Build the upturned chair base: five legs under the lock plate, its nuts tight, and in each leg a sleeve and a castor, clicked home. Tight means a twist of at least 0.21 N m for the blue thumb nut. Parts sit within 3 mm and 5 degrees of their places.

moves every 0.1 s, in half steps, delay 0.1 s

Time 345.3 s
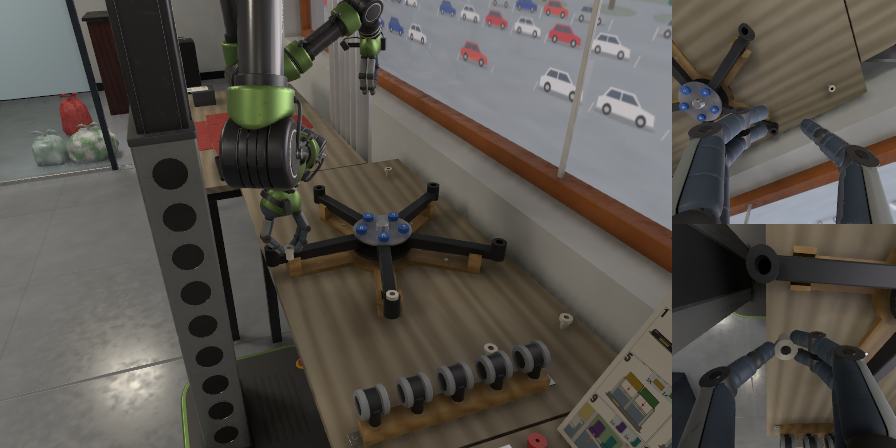C530 R468649494506600499590495542016t500483645i512515646m488517646e472564420 L524592609500600500531500595036t500527645i512475646m488474646e445571564

R433494587502526502500
R458514554502518502500
R478526529
R490524511
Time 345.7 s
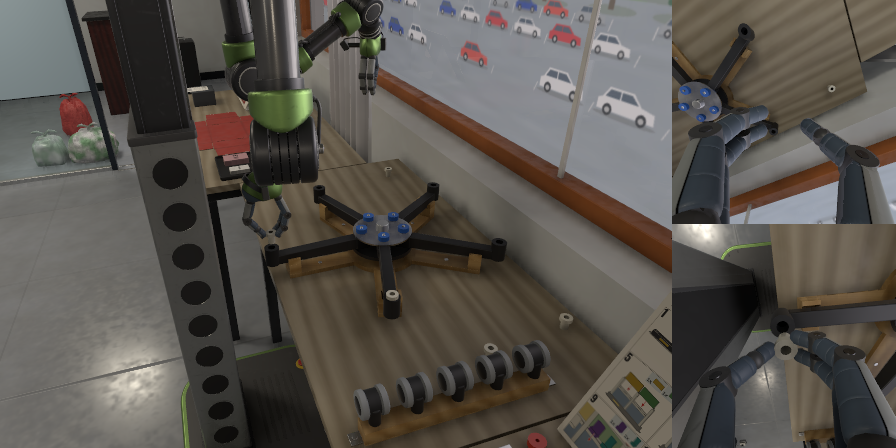C530 R457648508505600499595495530016t500483645i512515646m488517646e479568431 L524592609500600500531500595036t500527645i512475646m488474646e445571564

hold
Rt500509497i500492497m500490496
hold
hold
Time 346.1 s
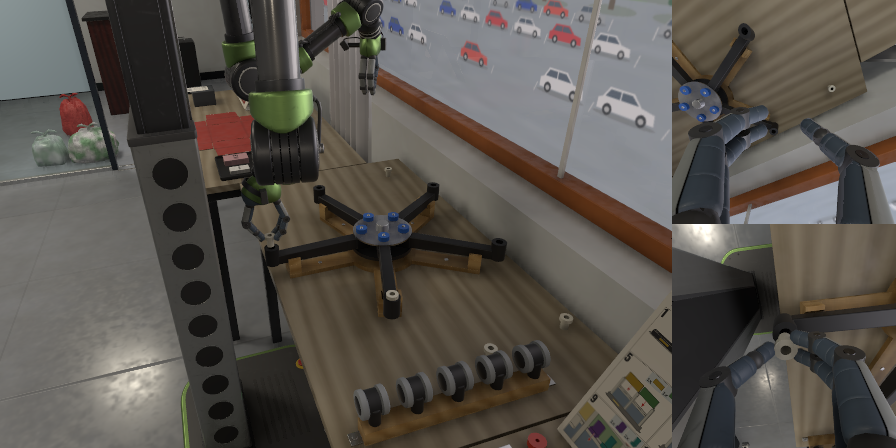C530 R456651509505600499596496529016t500483645i512515646m488517646e479568433 L524592609500600500531500595036t500527645i512475646m488474646e445571564

R500502502
R501506504
R501514504
R500520502
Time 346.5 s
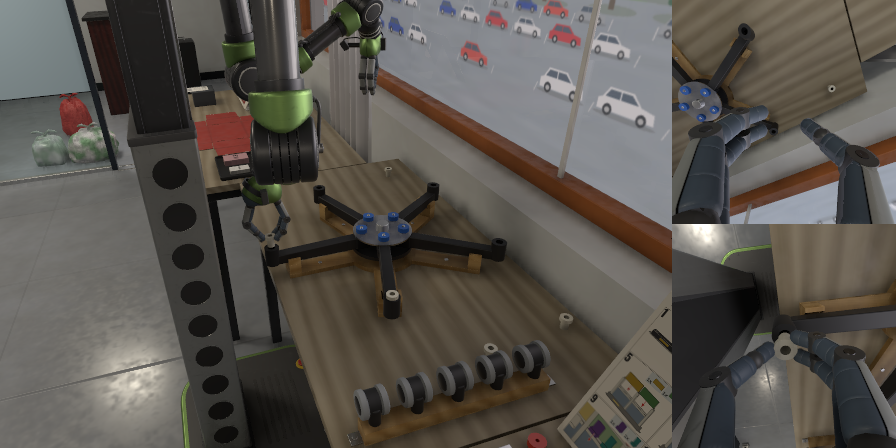C530 R457651509505600499596496529016t500483645i512515646m488517646e479568433 L524592609500600500531500595036t500527645i512475646m488474646e445571564

R498526500
R498526498
R498520498
hold
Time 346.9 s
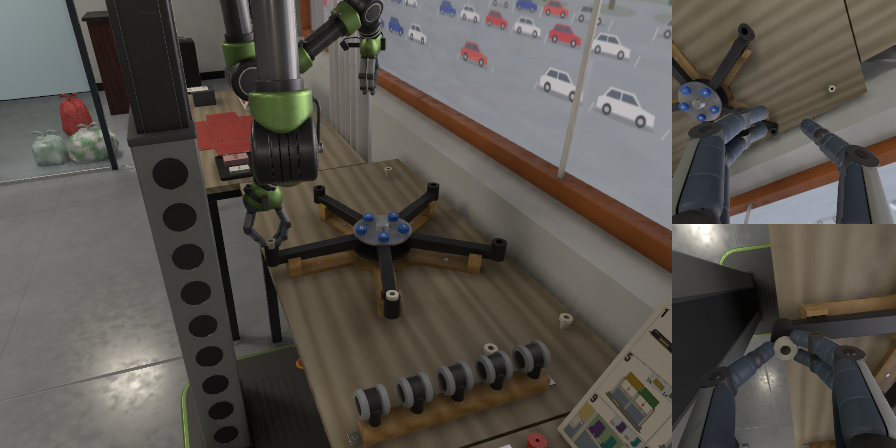C530 R457656509505600499596496529016t500483645i512515646m488517646e478569434 L524592609500600500531500595036t500527645i512475646m488474646e445571564

hold
hold
hold
Rt500505499i500496499m500495499 Lt500501500i500499500m500499500
Rt500501500i500499500m500499500
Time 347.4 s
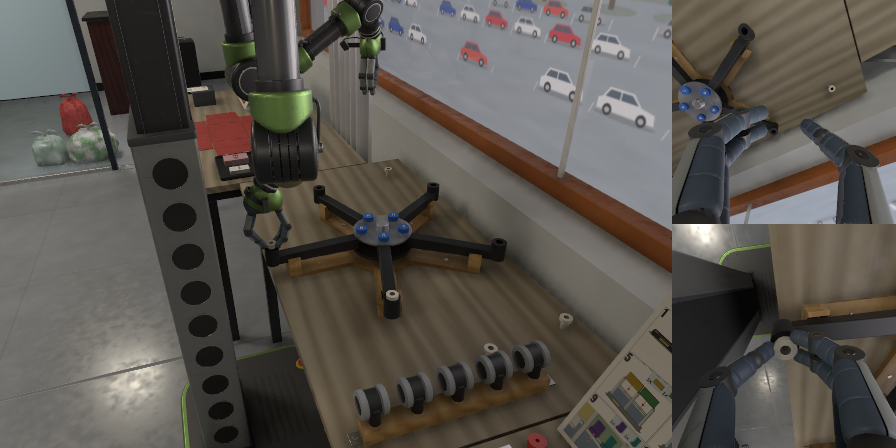C530 R457656509505600499596496529017t500483645i512515646m488517646e478569435 L524592609500600500531500595036t500527645i512474646m488474646e445571564

Rt500499500i500502500m500502500
Rt500498500i500503500m500503500
Rt500497500i500504500m500504500
Rt500492500i500509500m500507500
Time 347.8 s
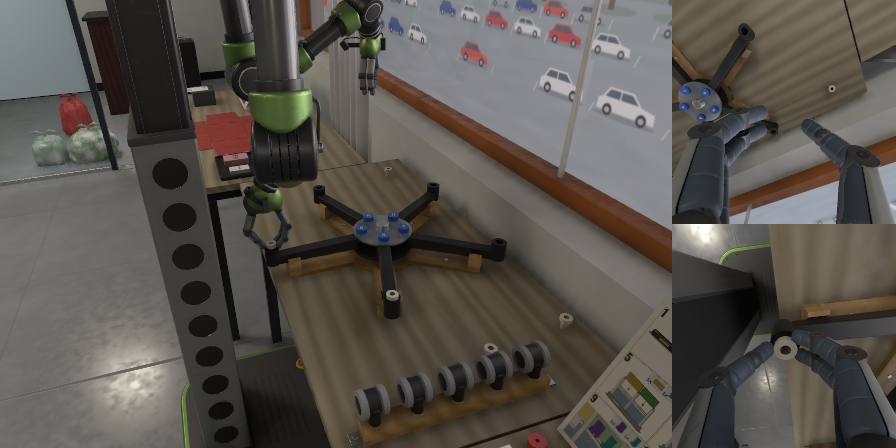C530 R457656509505600499596496529021t500480645i512517646m488519646e478569435 L524592609500600500531500595037t500528645i512474646m488473646e445571564

Rt500493500
hold
hold
hold
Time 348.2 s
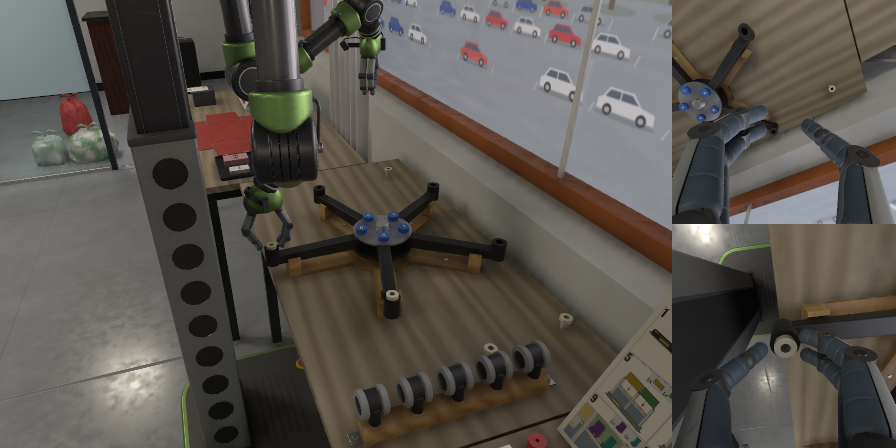C530 R457657509505600499596496529036t500473646i512525647m488526646e478569435 L524592609500600500531500595037t500528645i512474646m488473646e445571564

R498488500 L501504506500498500500
R500468500 L507514519500494500500
R513446494500508500500 L516530541500490500500
R537430485502524502500 L527548567500484500500
R562428475502540502500 L538562588500480500500
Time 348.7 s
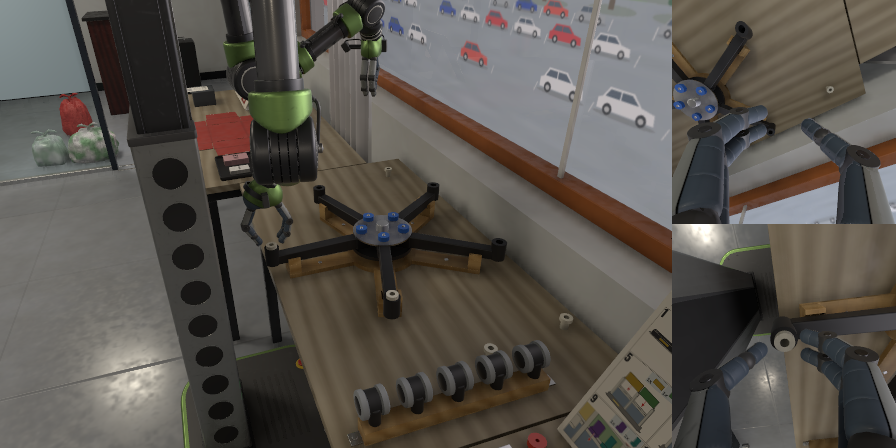C530 R457652509505600499596496528036t500473646i512526647m488526646e478568433 L525594612500600500528500596037t500528645i512474646m488473646e447571564

R582432466502552502500 L544574601502476500500
R593440461502558502500 L547578608502474500500
R595448459502560502500 L546580610502474498500
R593452461502558500500 L544578610502474498500
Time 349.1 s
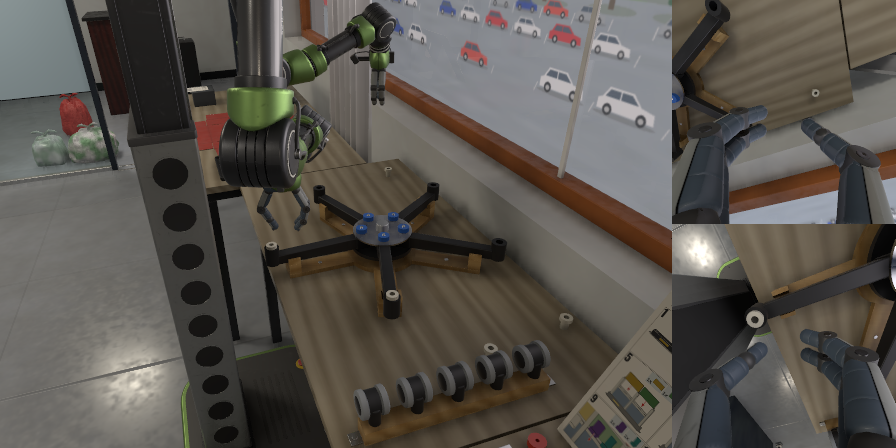C530 R470640504502600499600498500036t500473646i512526647m488526646e469564422 L533606629499600499515501599037t500528645i512474646m488473646e457570571

R590454463502558500500 L543576605502476498500
R590452463500558500500 L537564592502480498500
R592452463500558500500 L528550569502484498500
R597450462500560500500 L518530545
